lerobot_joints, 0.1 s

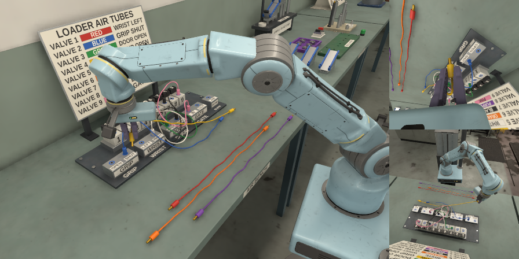R joints -40 45 -25 57 -17 96 47, 622 289 1038, 5 -8 -100, 84 55 -1, 11. Torso joints 469. Base. Camera 160 735 1472, 42 -71 -57, -87 -49 -3
{"j1.pos": -40.2, "j2.pos": 45.0, "j3.pos": -25.2, "j4.pos": 57.3, "j5.pos": -16.8, "j6.pos": 95.8, "j7.pos": 47.5, "grip.pos": 16, "t1.pos": 469.3, "forward.pos": 0.0, "left.pos": 0.0, "turn_left.pos": 0.0}

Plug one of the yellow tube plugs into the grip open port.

{"j1.pos": -41.7, "j2.pos": 49.3, "j3.pos": -27.9, "j4.pos": 50.9, "j5.pos": -22.2, "j6.pos": 96.1, "j7.pos": 47.9, "grip.pos": 1, "t1.pos": 469.4, "forward.pos": -0.1, "left.pos": -0.1, "turn_left.pos": 0.0}
